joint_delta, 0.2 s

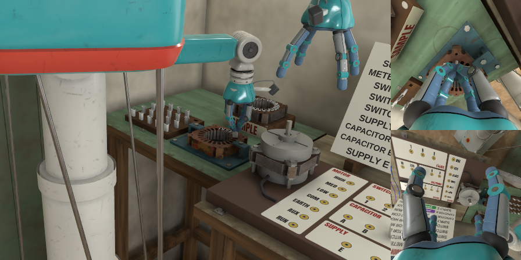R joints 82 22 -80 88 84 -82 -8, 417 -7 322, 0 0 -100, 0 100 0, 126, tips 0 -73 123, 72 0 123, 0 72 123, -72 0 123. L joints 15 6 7 75 4 -90 116, 422 342 68, 1 1 -100, 50 -87 -1, 0, tips 0 6 124, 7 0 125, 0 -6 124, -7 0 124. Torso joints 681. Base. Camera -24 -689 534, 28 87 -40, 96 -28 6

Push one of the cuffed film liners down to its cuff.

R501498500495501499497500 L503499502467500528499500t500487491i481500487m500517488r517500488 B500500500
